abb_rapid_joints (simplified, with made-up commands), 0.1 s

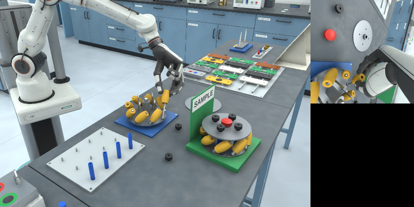R joints -55 24 92 -54 48 -20, 550 452 109, 52 -49 -70, 35 87 -35, 20, tips 22 45 176, 34 86 178, 9 87 177, -14 62 79, -31 59 72. Torso joints 464. Camera 1399 -117 616, -75 45 -48, 53 85 -2
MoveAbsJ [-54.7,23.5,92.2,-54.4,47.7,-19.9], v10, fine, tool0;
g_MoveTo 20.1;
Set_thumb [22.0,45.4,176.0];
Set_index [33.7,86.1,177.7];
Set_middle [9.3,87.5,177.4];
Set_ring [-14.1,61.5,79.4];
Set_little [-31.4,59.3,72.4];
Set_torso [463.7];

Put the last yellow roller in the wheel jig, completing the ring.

MoveAbsJ [-53.2,24.0,93.8,-54.6,44.9,-18.6], v100, fine, tool0;
g_MoveTo 5.1;
Set_thumb [22.6,55.6,173.4];
Set_index [32.7,80.6,176.0];
Set_middle [8.9,82.7,175.6];
Set_ring [-14.3,61.2,79.5];
Set_little [-30.9,59.3,72.4];
